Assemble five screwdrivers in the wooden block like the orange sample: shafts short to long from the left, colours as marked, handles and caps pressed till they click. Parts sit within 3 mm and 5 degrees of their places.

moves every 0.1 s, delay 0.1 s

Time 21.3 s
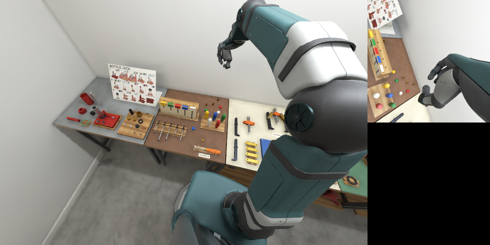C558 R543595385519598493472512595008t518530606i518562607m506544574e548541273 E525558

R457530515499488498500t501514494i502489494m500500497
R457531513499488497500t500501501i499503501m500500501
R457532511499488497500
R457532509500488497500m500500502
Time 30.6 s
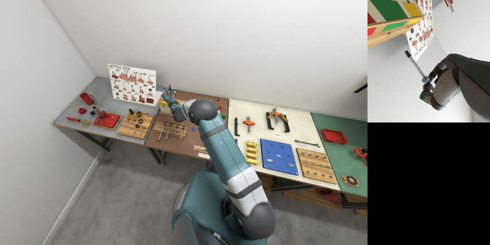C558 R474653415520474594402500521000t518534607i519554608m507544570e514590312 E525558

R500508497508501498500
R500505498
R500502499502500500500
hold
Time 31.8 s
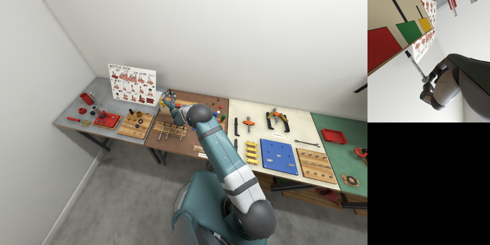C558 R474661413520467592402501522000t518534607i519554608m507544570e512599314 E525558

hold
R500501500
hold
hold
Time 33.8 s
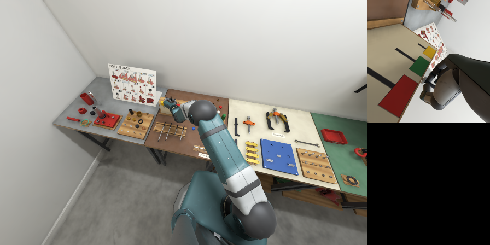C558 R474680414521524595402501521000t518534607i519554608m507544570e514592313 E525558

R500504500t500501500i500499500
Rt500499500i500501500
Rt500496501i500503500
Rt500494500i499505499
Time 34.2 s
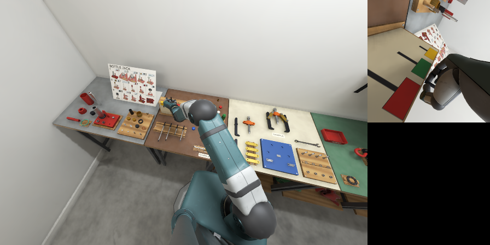C558 R474681414521526594402501521001t518533607i519555608m507544571e514592313 E525558

Rt500494499i499509499m500500502
Rt500499499i499507500
Rm500500502
Rt500502500m500500502
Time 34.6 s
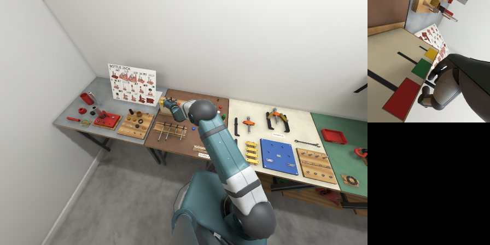C558 R474681414521526594402501521010t518528606i518563608m507544572e514592313 E525558

hold
Rt500501500
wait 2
R498492489500499500500
R495486476498498500500
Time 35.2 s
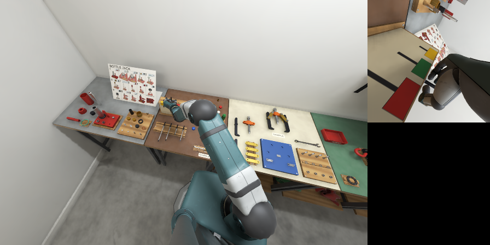C558 R473680412520527594402501521008t518530606i518564608m507544574e514590311 E525558

R491490469493498500500
R488500467486498500500
R486507471482499500500
R487511476482500499500i500499500
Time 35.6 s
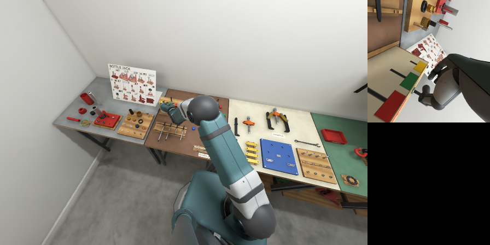C558 R469679400517540590402503517008t518530606i518564608m507544574e512581307 E525558

R488512479482501499500
R488512482482502499500
R488512483482502498500
R488512483482502497500
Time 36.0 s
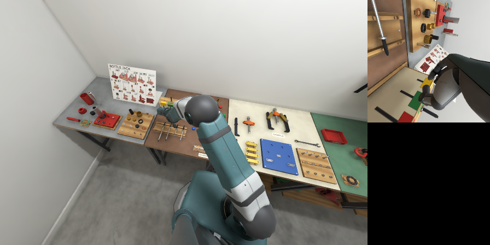C558 R464685390519562576402510517008t518530606i518563608m507544574e510577303 E525558

R488512483482503497500
R487513483482504497500
R488514483482504496500
R488516482483504495500
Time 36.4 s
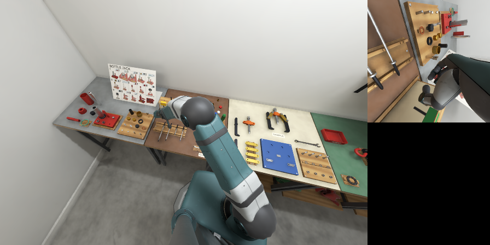C558 R459692382526579555404519518008t518530606i518563608m507544574e507577302 E525558

R487519482484504495500
R488521482485504495500
R492522486488504495500
R496519491492503497500
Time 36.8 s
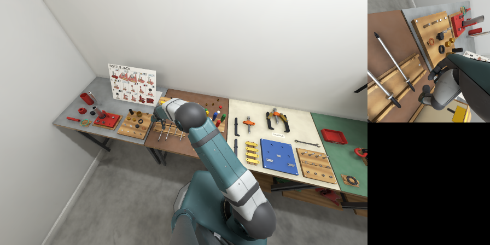C558 R455701374535587534407531518008t518530606i518563608m507544574e503584302 E525558

R499511496496502498500
R500504498
R500500500500500500500
hold
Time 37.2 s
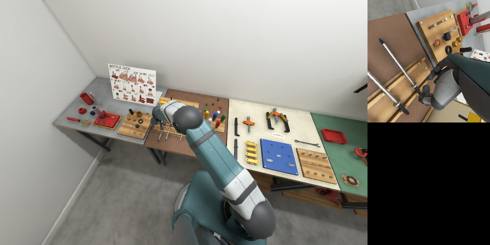C558 R454705372538588528408534518008t518530606i518563608m507544574e501589303 E525558

R500501501
R504509503500501500500
R508518505500502500500
R509522506500502500500
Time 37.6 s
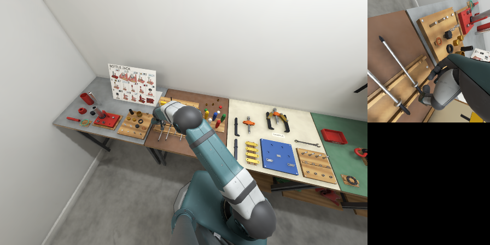C558 R455708373539588527408534519008t518530606i518563608m507544574e501590304 E525558

R508521506500502500500
R507517505
R506512503500501500500
R504505502
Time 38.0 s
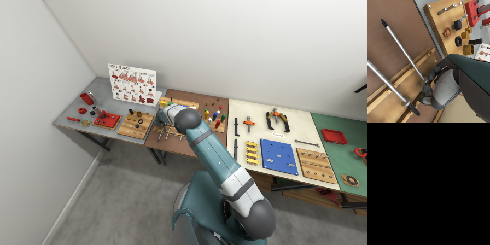C558 R459716376539588526409535521008t518530606i518563608m507544574e501597307 E525558

hold
R500500500
Rt500505500i501495500
hold
Ri501495500
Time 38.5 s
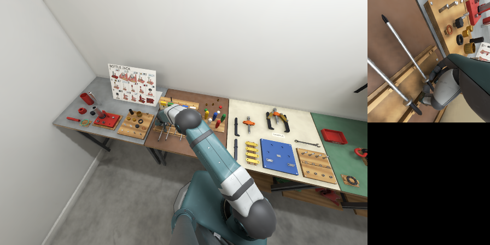C558 R459717376539588526409534522007t518531606i518562608m507544574e501598308 E525558

Rt500502500i500495500
Rt500497500i500495500
Ri500495500
Rt500500499i500499499
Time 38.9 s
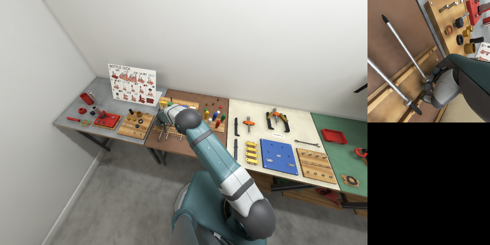C558 R459717376539588526409535522000t518534607i519555608m507544574e501598308 E525558

Rt500503499i500498498m500500498
Rt500504499m500500497
Rt500504499i500497499m500500497
Rm500500497
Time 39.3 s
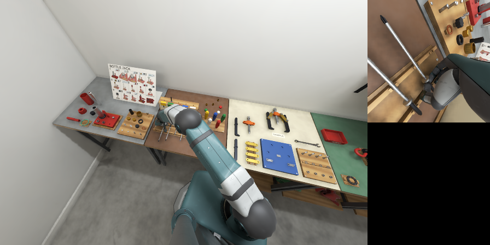C558 R459717376539588526409535522000t518534606i519554607m507544572e501598308 E525558

Ri501496499m500500497
Rt501504499i501496498m500500497
R499496500m500500497
R496489501t500503499m500500497
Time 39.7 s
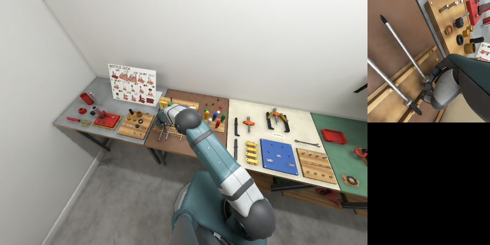C558 R459717376539588526409535522000t518535606i519553608m507544569e501598308 E525558

R494477499501499501500i500497499
R493465496503497501500
R495456493505496502500m500500501
R500452490508495503500
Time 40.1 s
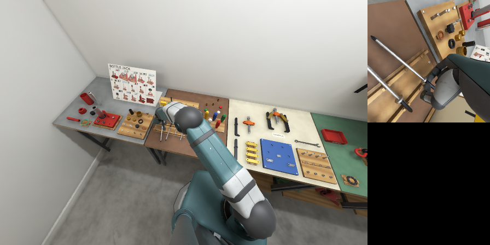C558 R457707375538588529408533520000t518535607i519554609m507544566e502591305 E525558

R508451493510496504500i501497498
R519453501512498505500
R528457509513499505500
R533461513514500504500t500502499m500500501
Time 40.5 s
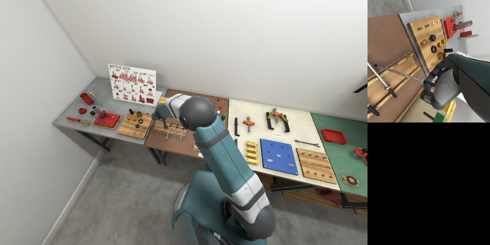C558 R460686374530585544405524519000t517535607i519554609m507544567e508571297 E525558

R535464516515501504500
R537466518516501503500
R538468519517502502500
R538468520518502502500
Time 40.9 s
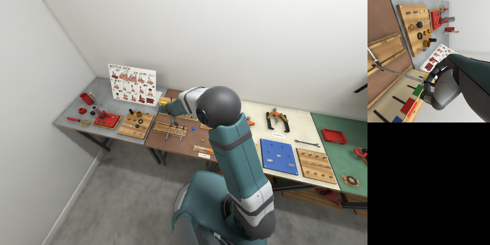C558 R476668382526572565404512525000t517535607i519554608m507544568e521558292 E525558

R538469520517503501500
R539470520517504501500
R540472521516504500500
R541473522515505499500
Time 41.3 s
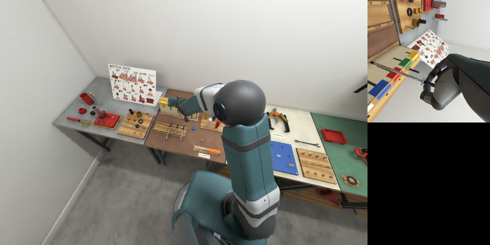C558 R490655390527556578405503531000t517535607i519553608m507544568e527554290 E525558

R541476522513506499500
R541480521511506499500
R537485519509506498500
R530492515505505499500
